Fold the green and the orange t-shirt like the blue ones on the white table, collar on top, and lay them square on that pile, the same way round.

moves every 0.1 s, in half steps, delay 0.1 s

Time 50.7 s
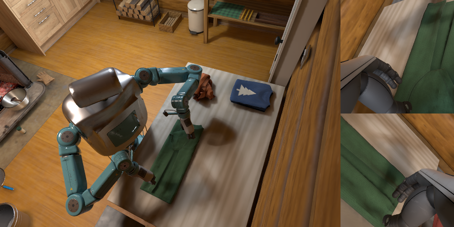C557 R440781340481598509590522462039t515520624i521574625m504574625e372756304 L494781400489598518451479584040t515480624i521425625m504425625e509749478

R531496584500464492500 L529496525492522498500
R532496582500464492500 L527496523493522496500
R534498582498466491500 L525498523493522496500
R534498582498466493500 L523498522493522496500
R534500582499466494500 L524500520492520498500
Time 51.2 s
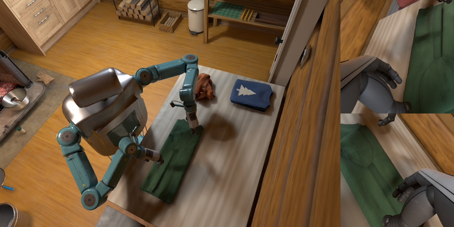C557 R449780362486599502599514492039t515520624i521574625m504574625e387758310 L502780406495599513469486594040t515481624i521425625m504425625e505743493

R534500580500466492500 L520500519492520498500
R536500581500466492500 L517500516493522496500
R538500581500466492500 L515500516494520499500
R540502584501468494500 L515502516496516501500
R539506586503470495500 L515506516496514501500
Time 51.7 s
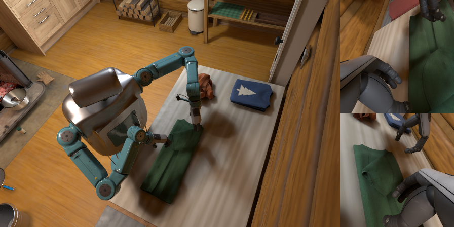C557 R459780383492600498597508523039t515520624i521574625m504574625e402758320 L507780411499600507487492599040t515481624i521425625m504425625e500736502

R541510588503470495500 L515508514496514499500
R541512588503470495500e545482544 L513510513496514499500
R541514586503468495500e547456534 L511512513496514499500
R538516581503468495500e544446531 L511514513496512501500
R535518576503470495500e539450536 L510516511494512501500
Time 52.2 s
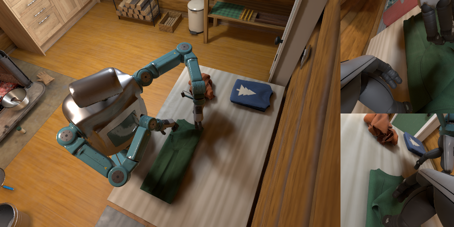C557 R470783407497600498587504550039t515520624i521574625m504574625e415754332 L510783415500600504499496600040t515481624i521425625m504425625e497732506

R533520570503470497500e534454537 L506516508494514499500
R530522563503472497500e527472540 L505520505496514499500
R528526554503480497500e521496542 L501528502
R524532547502490499500 L500534500
R517536539502494499500 L498540500500502500500
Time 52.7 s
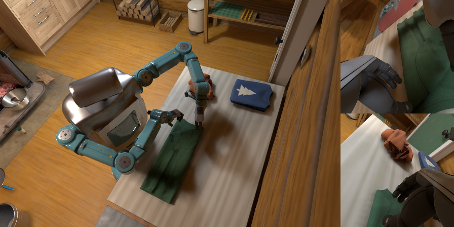C557 R477788422500600499574501568039t515520624i521574625m504574625e423745343 L512787416500600500509500600040t515481624i521425625m504425625e496732508

R515538532e504530534 L500542500
R511532523500498500500e502528527 L502536500
R507524514500498500500 L500528500
R502512507
hold
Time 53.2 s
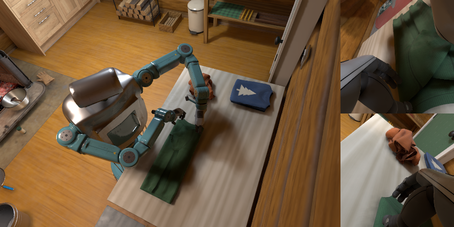C557 R481797430500600500571500570039t515520624i521574625m504574625e425751352 L512797416500600500510500600040t515481624i521425625m504425625e497735507

L500500500
hold
hold
R501510496 L500510498
R501518494 L501518496
R503522495 L501522496498498500500
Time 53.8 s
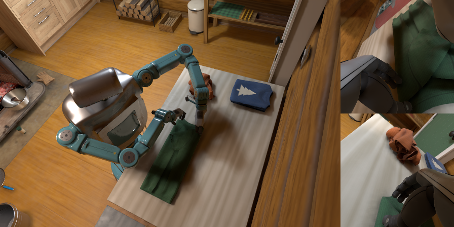C557 R481799430500600500571500570039t515520624i521574625m504574625e425752352 L512799416500600500510500600040t515481624i521425625m504425625e497735507

R503520497 L500520498
R500514498 L500514498
hold
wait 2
R500500500
R500504500 L500504500
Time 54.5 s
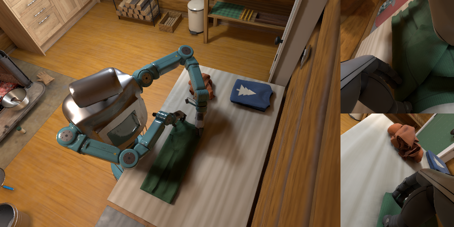C557 R481802429500600500571500570039t515520624i521574625m504574625e424754352 L512802415500600499509501600040t515481624i521425625m504425625e498737506

R500506500 L500506500
R500506500 L500506500
R500506500 L500506500
R500508500 L500508500
R500508500 L500508500
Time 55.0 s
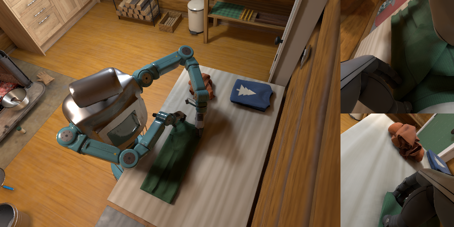C557 R481804429500600500571500570039t515520624i521574625m504574625e424755352 L512804415500600499509501600040t515481624i521425625m504425625e498737506

L500508500
hold
Rt499499501 Li500500501m500500501
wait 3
Rt500503500i500497500m500498500 Lt500498500i500503500m500502500
Rt500506500i500495500m500495500 Lt500496500i500506500m500505500
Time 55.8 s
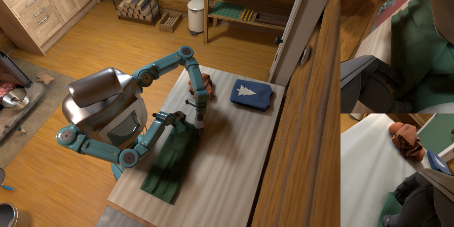C557 R481804430500600500571500570039t515520625i521574625m504574625e424755352 L512804415500600498509501600039t515481624i521427626m504426625e498738506

Ri500495500 Lt500496500
R502506499t500506500i500495500m500495500 Lt500496500i500506499m500504500
Rt500506500i500495500m500495500 Lt500496500i500506499m500504500
Rt500506499i500495500m500495500 Li500505500m500504500
Rt500507499i500494500m500495500 Lt500496500i500504500m500504500
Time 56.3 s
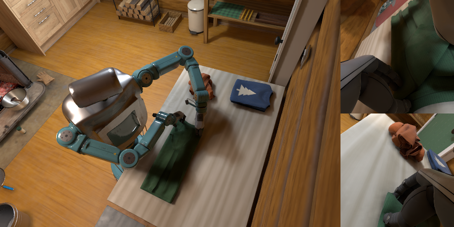C557 R481804429500600500571500570028t515524625i521567626m504567625e424755352 L512804414500600498509502600029t515476624i521433625m504432625e498738505

Rt500507499i500494500m500495500 Lt500496500i500505500m500504500
Rt500505500i500494500m500495500 L501508504t500496500i500505500m500504501
Rt500505500i500494500m500495500 Lt500496500i500505500m500504501
Rt500505500i500494500m500495500 Lt500496500i500506500m500504500
Rt500506500i500494500m500495500 L501506504t500495500i500506500m500505500
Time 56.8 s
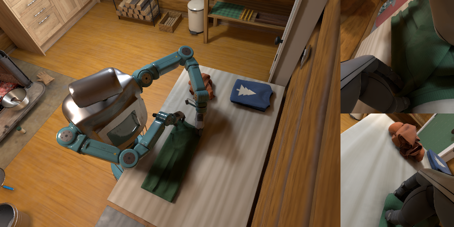C557 R481804429500600500571500570015t515529625i521559626m504560625e424755352 L512804414500600498509502600019t515472624i521437626m504438625e498738505

Rt500506500i500493500m500495500 Lt500495500i500507500m500505500
Ri500493499m500495500 L501508504t500495500i500507499m500505500
Rt501502499i500493498m500494500 Lt500495500i500508499m500505500
Rm500494499 Lt500494500m500505500
Rt501504499i500499499m500496499 L501506504t500493499i499502499m500505500
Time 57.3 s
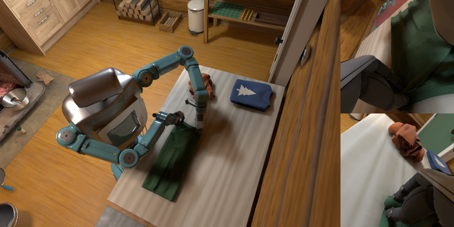C557 R481804429500600500571500570003t515533625i521550625m504552626e424755352 L512804414500600498509501600006t515467625i522445626m504445625e498738506

Rt502518495i499491496m500496497 Lt500492499m500506500
Rt503531488i497484492m500493495 Lt500497499m500506499
Rt505540481i496478488m501489493 Lt501489497i500508498m500503498
Lt502475490i499517494m500507495
Rm502491495 Lt504464483i498524489m501511493
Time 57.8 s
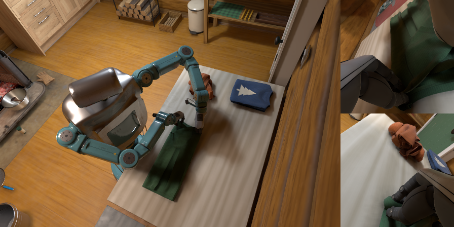C557 R481804429500600500571500570000t515535625i522548625m503547623e424755352 L512804415500600499509501600001t515465625i521447626m504449626e498738506

Rt505539481i496476487 Lt504462480i496524487m501512493
Rm502492496
Ri496475486
R500508500m501491495
L502508500
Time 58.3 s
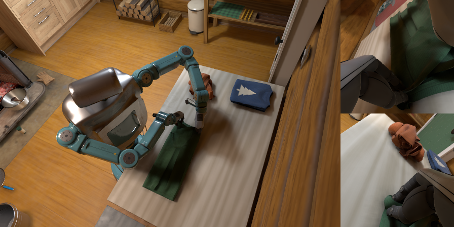C557 R481804429500600500571500570000t515536625i521549625m506547624e424755352 L512804415500600499509501600000t516463625i522450626m507450625e498738506

R500506500
Rm499490494 L502506500
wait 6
R500508500
hold
hold
R500506498
hold
hold
R499492498500500498500 L500490500502500500500
R497474495502500499500 L500474498504500499500
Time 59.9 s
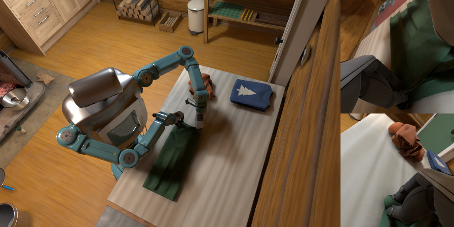C557 R481804429500600500571500570000t515536625i522549625m506547624e424755352 L512804415500600499509501600000t516463625i522450626m507450625e498738505

R496452493505500497500 L498452491507500498500
R491438486507500496500 L494438484509500496500
R487428476510500494500e490472454 L488428474512498495500
R484424465512500495500e489452442 L486424466512498495500
R480424454512500495500e482438430 L480424454512498495500
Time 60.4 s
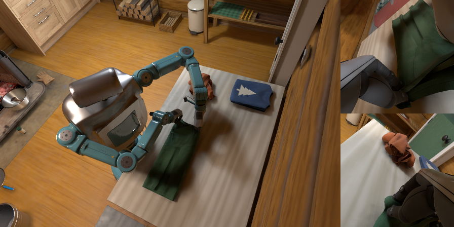C557 R479791426504600505571494570000t515536625i522549625m506547624e423751345 L510791412503600506508494599000t516463625i521450626m507450625e500738503

R476430447513500497500e472444427 L476428445512498495500
R471440442513500497500e461476431 L473438440512498493500
R470450437511500497500e454498433 L472450438512498493500
R467458430509500496500 L467458430512498495500
R466462426509500496500 L466462426511498497500
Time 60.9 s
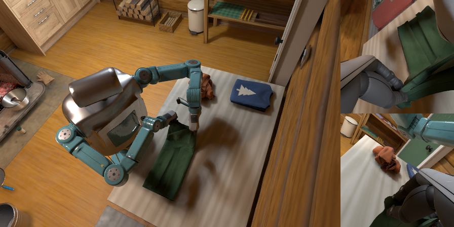C557 R473774412508598516571483569000t515536625i522549625m506547624e414741327 L504774398508598516506483598000t516463625i521450626m507450625e509745481

R463468423512498495500 L463466421510498494500
R461474421511498497500 L462472419510498494500
R462480419509500496500 L462480419510498494500
R462488419509500496500 L462490419510498494500
R464500419509500496500 L462500419510498494500
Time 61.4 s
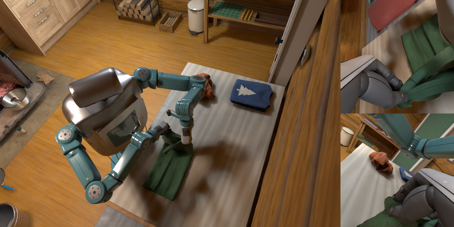C557 R464765392513596525569473567000t515536625i522549625m506547624e396743310 L495765378512596526503473596000t516463625i521450626m507450625e512744449

R464510419511500497500 L464510419510498494500
R463520421511500497500e408524472 L464520419508498494500
R463528421509500496500e408524480 L464528419508498494500
R463532421509500496500e412528489 L463534421508500494500
R465538424509500496500e417530496 L465536424510500494500e458482428
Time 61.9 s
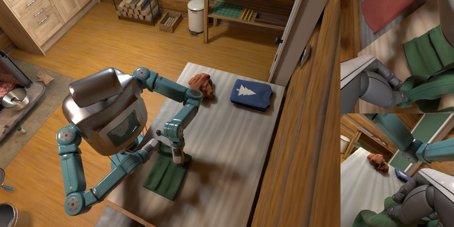C557 R454768371517592534568464564000t515536625i522549625m506547624e372749301 L485768357516592535499464593000t516463625i521450626m507450625e504741424

R468542427511500497500e426528501 L466540428510498494500e458474434
R469544431509500496500 L469542431508498494500e451484437
R468550435509498496500 L470550435507498496500e443502439
R470554437510498494500 L471554440507498496500e436506439
R474556444510500494500 L474558446508498494500e438498448
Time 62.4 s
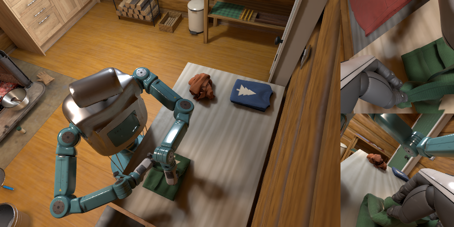C557 R446779353520588543566456560000t515536625i522549625m506547624e353756302 L477779338520588544496456590000t516463625i521450625m507450625e491738405

R479556452507500496500 L479556452508500494500e441490455
R484546465505500497500 L484544463e451490464
R490534475504500499500 L490532475502500499500e462498477
R495518488 L495516486
L499508496
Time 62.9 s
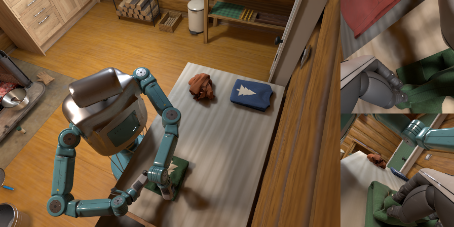C557 R441791341524584549564449557000t515536625i522549625m506547624e345762305 L472792327523584549493451587000t516463625i521450625m507450625e476736394

hold
R500500500
hold
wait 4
L500500500500500498500
hold
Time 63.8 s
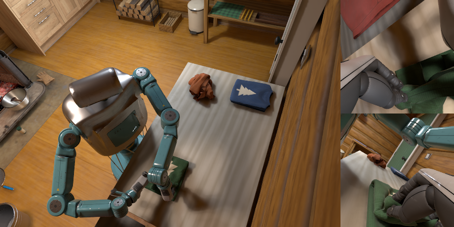C557 R441792341523584549564449557000t515536625i522549625m506547624e345763305 L472793327523584549493451587000t516463625i521450625m507450625e476737394

hold
hold
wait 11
R500500500498500501500 L500500500498500501500
R500500500496500501500t503526489i498486493m499499498 L500500500495500503500t503475488i498512493m498505496
R500500498493500502500t501499499i500511501m499513501 L500500500495500505500t500503499i500488501m498486501
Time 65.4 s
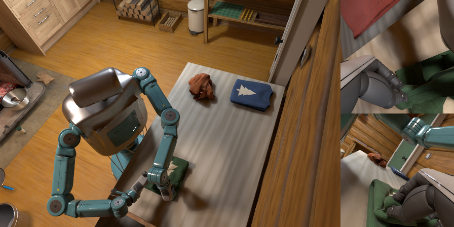C557 R441792341523585548565450557000t515536625i521549625m506548624e346762305 L471793327523584549493452587000t515463625i521450625m507450625e476737394

R498500500493500504500t501478500i500529501m499531502 L500498500493502504500t500525500i501475501m499475501
R498500500490500506500t501471500i501531500m499528501 L500498500491502504500t500530500i502471500m498470501
R500498500490500506500t500476500i500522499 L500500500490502506500i501477499m498480500
R500498498488500505500t500490500i500510499m500510500 L500500498490502506500t500510499i500489499
R500500498488500505500m500506500 L499500498488502505500t500502500
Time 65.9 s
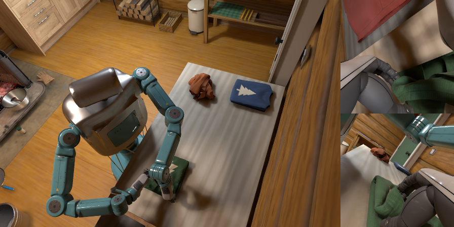C557 R440792341520589541567457561054t515511624i521581626m504579625e346760304 L471793326520589542496458591056t515489624i521418625m504418626e481738397

R500500500488500505500 L498500500488502505500
R500500500488500505500 L500500500490502508500e522496518
R500498500491500504500 L500498500490502508500
R500500500491500504500 L500498500488502505500
R500500500488500505500 L498500500490502506500
